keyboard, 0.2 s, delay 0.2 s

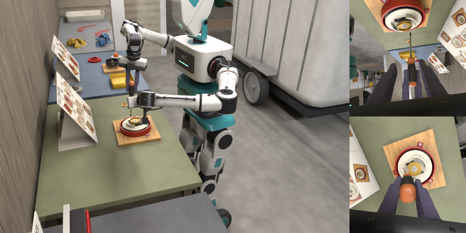R -219 635 1389, -12 99 1, 98 12 -16, 29. L -174 641 1255, -26 47 84, -95 0 -30, 48. Base. Camera 1745, 0 50 87, 100 0 0

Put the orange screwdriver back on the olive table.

R> a3 r2 w2 k1 q18 j2 x29
